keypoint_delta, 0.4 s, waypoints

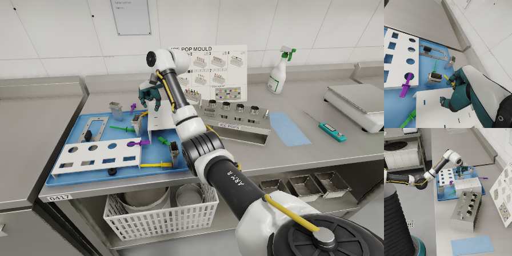R -157 419 622, -5 100 -3, -90 -3 43, 22, tips 15 21 124, 15 72 125, 6 44 74, -10 40 66, -21 39 59. Base. Head -38 39. Camera 1468, 1 65 76, 100 -2 0

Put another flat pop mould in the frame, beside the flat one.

R430510488519500521502502493t500499500i500500500m500499499r500500500l500500500 B500500500
